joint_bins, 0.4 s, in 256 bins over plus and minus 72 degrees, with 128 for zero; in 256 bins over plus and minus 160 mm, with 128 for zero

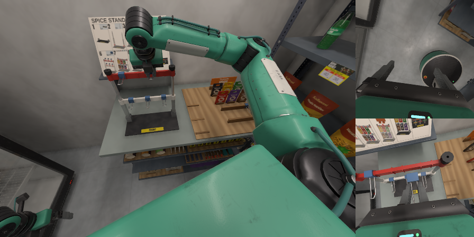R joints 99 33 -78 108 71 -103 86, 617 -138 1226, 48 -15 -87, -29 -96 0, 19. L joints 65 86 -105 124 63 -58 46, 344 439 823, 0 0 -100, 0 -100 0, 110. Torso joints 700. Base. Head -26 49. Camera 125 -32 1489, 59 -29 -75, -43 -90 0

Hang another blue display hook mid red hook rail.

128 118 126 112 125 132 123 0 128 128 128 128 128 128 128 255 127 128 128 128 128 128
